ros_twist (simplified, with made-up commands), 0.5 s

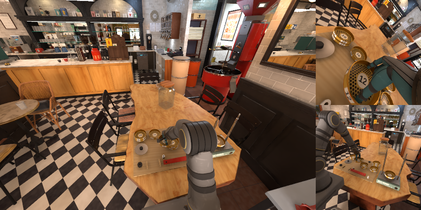R 529 -13 122, 0 0 -100, 100 -4 0, 52, tips 6 -7 104, 16 79 107, 5 37 63. Base. Camera 26 141 789, 81 -17 -56, -20 -98 0

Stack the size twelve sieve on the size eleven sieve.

twist: {linear: {x: -0.107, y: -0.199, z: 0.016}, angular: {x: -0.01, y: -0.01, z: 0.17}}
gripper: {position: 0.081}
thumb: {thumb_x: 0.000, thumb_y: 0.000, thumb_z: 0.000}
index: {index_x: 0.000, index_y: 0.000, index_z: 0.000}
middle: {middle_x: 0.000, middle_y: 0.000, middle_z: 0.000}
cmd_vel: {linear: {x: 0.000, y: 0.000}, angular: {z: 0.000}}
